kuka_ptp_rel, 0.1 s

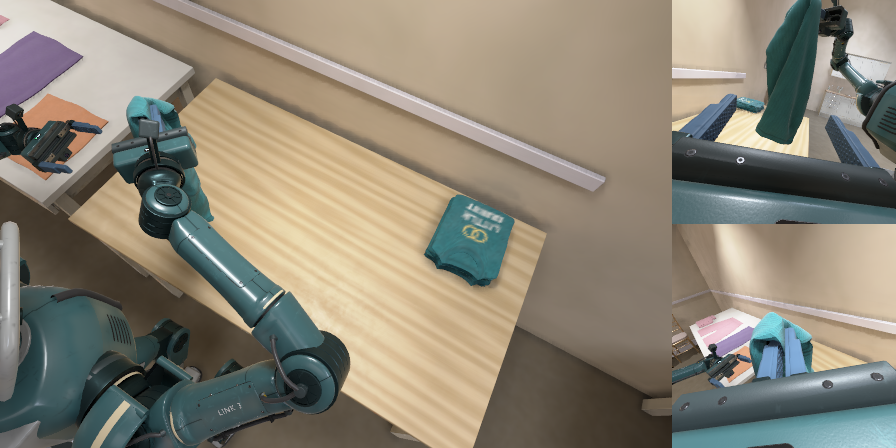R joints 128 43 -87 118 -114 34 61, 437 21 1355, 64 77 -9, 77 -64 1, 5. L joints 114 96 -124 105 11 68 -104, 388 309 1129, 25 -95 19, -97 -25 1, 110. Torso joints 379. Base. Camera 192 -465 1844, 41 21 -89, 51 -86 3

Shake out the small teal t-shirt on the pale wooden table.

R: PTP_REL {A1 -2.39, A2 0.48, A3 0.39, A4 1.90, A5 -3.87, A6 0.58, A7 2.12}
R: GRIP(6.7)
L: PTP_REL {A1 -0.06, A2 -0.21, A3 -0.07, A4 -0.13, A5 1.01, A6 0.48, A7 -0.21}
